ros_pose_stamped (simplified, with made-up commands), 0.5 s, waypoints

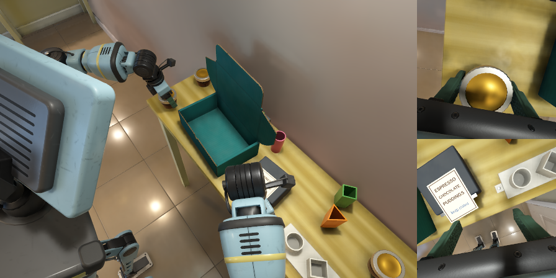R 548 -205 136, 22 -5 -98, -11 -99 2, 92. L 554 370 36, 24 0 -97, -2 -100 -1, 74. Base. Camera 357 -354 814, 24 50 -83, 85 -52 -7
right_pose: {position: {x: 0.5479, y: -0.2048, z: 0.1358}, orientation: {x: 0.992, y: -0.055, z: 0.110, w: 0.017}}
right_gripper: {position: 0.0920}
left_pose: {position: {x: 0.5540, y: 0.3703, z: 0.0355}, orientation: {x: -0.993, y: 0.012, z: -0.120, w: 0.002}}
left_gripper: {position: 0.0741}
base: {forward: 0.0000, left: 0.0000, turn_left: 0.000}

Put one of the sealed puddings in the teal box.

right_pose: {position: {x: 0.6329, y: -0.3557, z: 0.1242}, orientation: {x: 0.976, y: -0.095, z: 0.195, w: 0.029}}
left_pose: {position: {x: 0.5850, y: 0.2769, z: 0.1249}, orientation: {x: -0.992, y: 0.012, z: -0.122, w: 0.001}}
left_gripper: {position: 0.0680}
base: {forward: 0.0000, left: -0.0001, turn_left: 0.000}
